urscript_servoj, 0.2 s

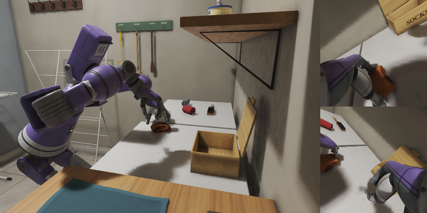R joints 144 50 -81 112 -96 79 -136, 530 -122 163, 0 0 -100, 93 36 0, 25, tips 15 27 124, 21 67 125, 4 67 125, -13 67 122. L joints 132 42 -87 126 61 -95 92, 505 105 50, 0 0 -100, -98 -19 0, 96, tips 15 9 124, 21 -101 126, 4 -103 126, -13 -104 121. Torso joints 278. Base. Camera 739 -929 435, -20 94 -27, 98 21 -1
servoj([2.5051, 0.8729, -1.4164, 1.9609, -1.6718, 1.3819, -2.3745]) # right
rq_move(188) # right
set_thumb([0.015, 0.027, 0.124]) # right
set_index([0.021, 0.067, 0.125]) # right
set_middle([0.004, 0.067, 0.125]) # right
set_ring([-0.013, 0.067, 0.122]) # right
servoj([2.3057, 0.7410, -1.5211, 2.1969, 1.0663, -1.6635, 1.5976]) # left
rq_move(0) # left
set_thumb([0.015, 0.009, 0.124]) # left
set_index([0.021, -0.101, 0.126]) # left
set_middle([0.004, -0.103, 0.126]) # left
set_ring([-0.013, -0.104, 0.121]) # left
set_torso([0.278])
set_base([0.000, 0.000, 0.0000])

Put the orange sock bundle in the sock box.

servoj([2.5070, 0.8731, -1.4153, 1.9604, -1.6703, 1.3831, -2.3749]) # right
set_index([0.021, 0.067, 0.126]) # right
set_ring([-0.013, 0.068, 0.122]) # right
servoj([2.2777, 0.7452, -1.5650, 2.2088, 1.0136, -1.6322, 1.6260]) # left
rq_move(1) # left
set_index([0.021, -0.103, 0.126]) # left
